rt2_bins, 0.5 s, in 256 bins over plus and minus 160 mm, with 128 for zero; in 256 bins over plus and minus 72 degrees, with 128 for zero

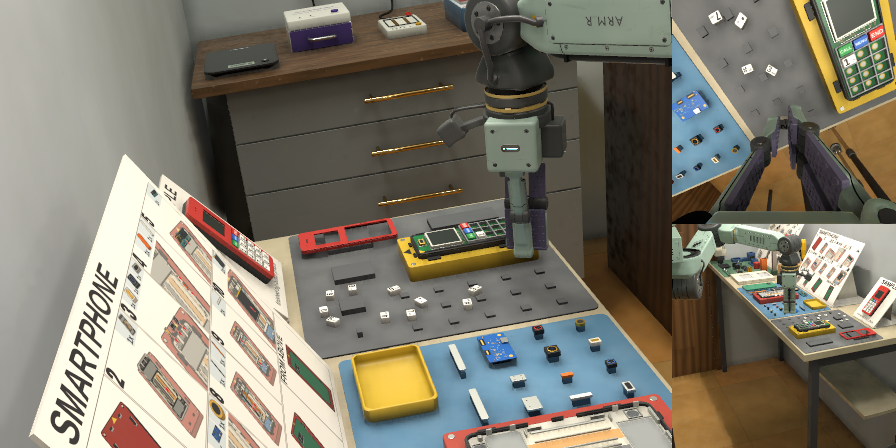R 618 39 826, 0 0 -100, -40 -92 0, 9. Base. Camera 801 934 1259, 2 -92 -39, -99 4 -14

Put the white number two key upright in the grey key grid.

0 150 60 128 128 128 39 237 128 128 128
